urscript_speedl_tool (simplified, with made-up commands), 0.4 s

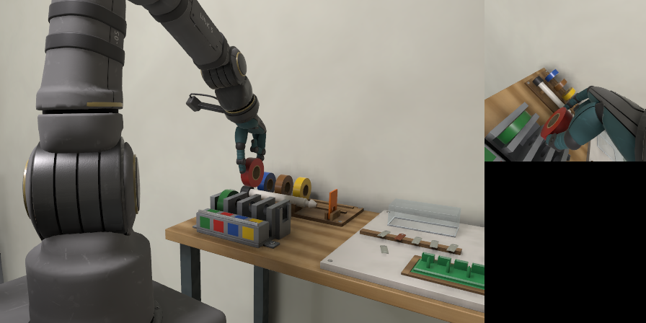R 19 184 864, 0 100 1, 57 -1 82, 32, tips 13 9 104, 13 70 106, 5 38 53. Base. Camera 301, 0 20 98, 100 0 0

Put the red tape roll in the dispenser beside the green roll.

speedl(in_tool([0.012, -0.022, 0.032, 0.00, 0.00, 0.00]), a=5)
rq_move(202)
set_thumb([0.000, 0.000, 0.000])
set_index([0.000, 0.000, 0.000])
set_middle([0.000, 0.000, 0.000])
set_base([0.000, 0.000, 0.000])
